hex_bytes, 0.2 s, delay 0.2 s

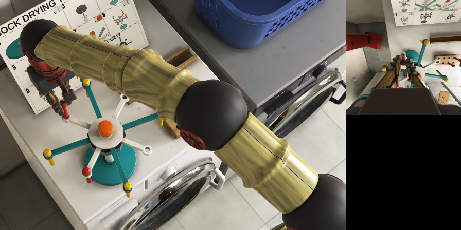R -207 1191 565, 1 100 0, 80 0 59, 16. Base. Camera 1496, 5 91 41, 100 -5 0

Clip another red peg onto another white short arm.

7F68088EC800800800E92800800800
